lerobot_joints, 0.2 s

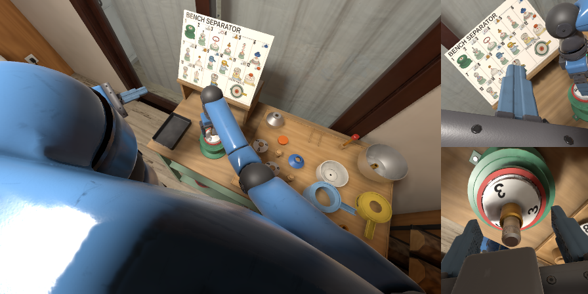R joints -51 43 56 0 -100 7, 452 244 162, -1 -1 -100, 70 -71 0, 86. L joints 82 5 142 93 -107 103, 323 411 453, 92 -33 -21, -39 -63 -67, 0. Torso joints 687. Base. Camera 86 28 852, 40 20 -90, 45 -89 0
{"right_j1.pos": -51.1, "right_j2.pos": 43.0, "right_j3.pos": 56.1, "right_j4.pos": -0.1, "right_j5.pos": -99.7, "right_j6.pos": 6.7, "right_grip.pos": 92, "left_j1.pos": 82.0, "left_j2.pos": 5.2, "left_j3.pos": 142.3, "left_j4.pos": 93.3, "left_j5.pos": -106.8, "left_j6.pos": 103.0, "left_grip.pos": 0, "t1.pos": 687.3, "forward.pos": 0.0, "left.pos": 0.0, "turn_left.pos": 0.0}

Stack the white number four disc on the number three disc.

{"right_j1.pos": -49.8, "right_j2.pos": 37.5, "right_j3.pos": 67.8, "right_j4.pos": -0.1, "right_j5.pos": -105.9, "right_j6.pos": 5.4, "right_grip.pos": 92, "left_j1.pos": 81.9, "left_j2.pos": 5.2, "left_j3.pos": 142.4, "left_j4.pos": 93.3, "left_j5.pos": -106.8, "left_j6.pos": 103.1, "left_grip.pos": 0, "t1.pos": 687.2, "forward.pos": 0.0, "left.pos": 0.1, "turn_left.pos": 0.0}
